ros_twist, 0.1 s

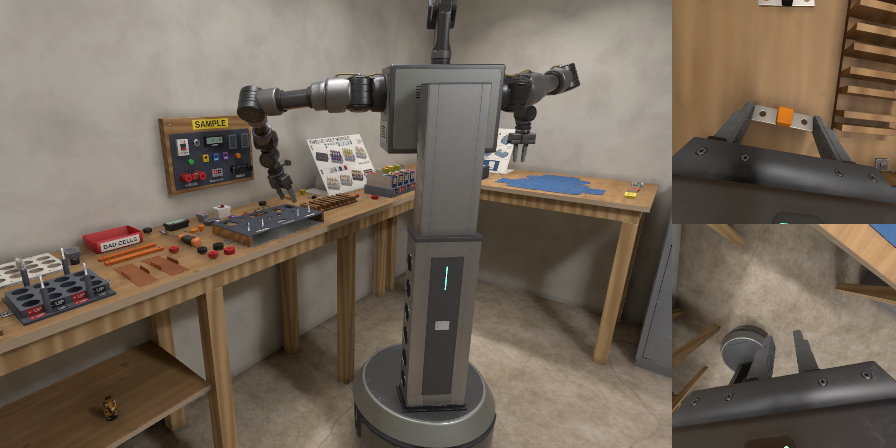R 527 -543 1033, 0 0 -100, -3 -100 0, 27. L 428 534 887, 25 -32 -91, -77 -64 1, 79. Base. Camera -1331 403 1321, 95 -4 -30, -5 -100 0

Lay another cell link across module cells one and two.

right_twist: {linear: {x: 0.000, y: 0.000, z: 0.000}, angular: {x: 0.00, y: 0.00, z: 0.00}}
right_gripper: {position: 0.027}
left_twist: {linear: {x: 0.020, y: -0.005, z: -0.002}, angular: {x: -0.72, y: -0.70, z: 0.24}}
left_gripper: {position: 0.069}
cmd_vel: {linear: {x: 0.000, y: 0.000}, angular: {z: 0.00}}
